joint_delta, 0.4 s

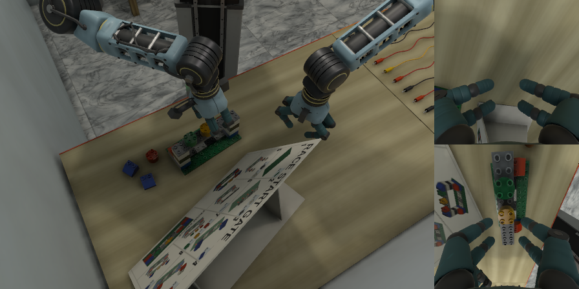R joints 38 11 -68 91 46 -94 -149, 366 33 134, -9 9 -99, -81 -59 2, 44, tips 18 -30 131, 19 31 131, -19 29 131, -19 -29 131. L joints 57 63 -100 112 -122 61 117, 349 260 81, 0 0 -100, 53 85 0, 33, tips 19 25 109, 19 -24 109, -19 -25 109, -19 24 109. Torso joints 841. Base. Camera 795 61 792, -48 -2 -88, -4 100 0

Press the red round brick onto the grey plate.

R428537594607436450838499t500500500i500500500m500500500r500500500 L499499500498499499500499t500500500i500500500m500499500r500501500 B500500500
